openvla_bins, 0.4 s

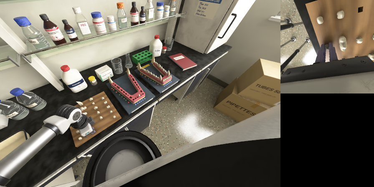R -285 218 554, 0 61 79, -61 -63 48, 12. Base. Camera 609, 0 -61 -79

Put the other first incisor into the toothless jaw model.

128 122 120 128 128 128 20 128 128 128
